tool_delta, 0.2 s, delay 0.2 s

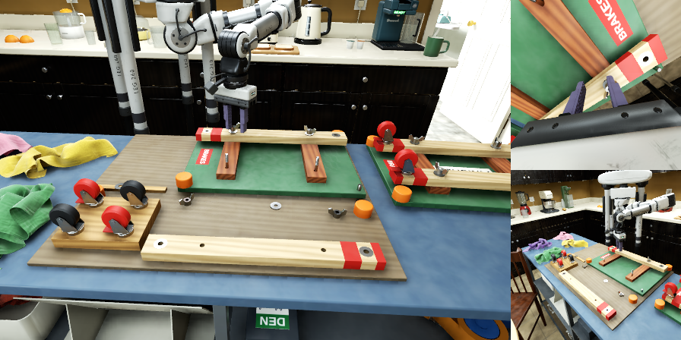R -49 365 811, 1 100 1, -88 0 48, 39. Base. Camera 1263, 1 54 84, 100 -2 0

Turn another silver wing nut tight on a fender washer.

R467513501499500482501 B500500500
